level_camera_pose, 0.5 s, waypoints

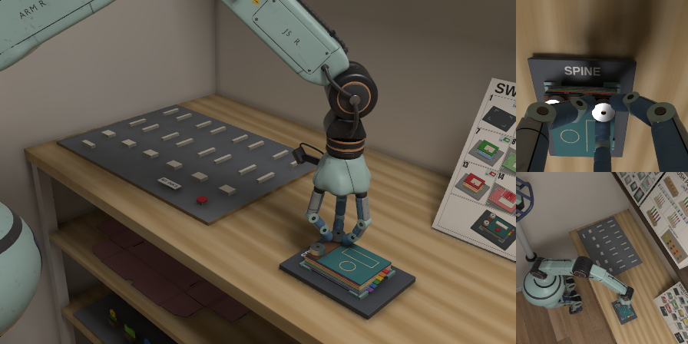R 145 525 835, 0 100 -1, 96 0 30, 19, tips 0 -16 146, 16 9 146, -16 10 146. Base. Camera 580, 1 44 90, 100 -2 0
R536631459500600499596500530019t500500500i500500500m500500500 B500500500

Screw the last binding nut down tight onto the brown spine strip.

R536632459500600499565499424004t500506497i491496496m507496497
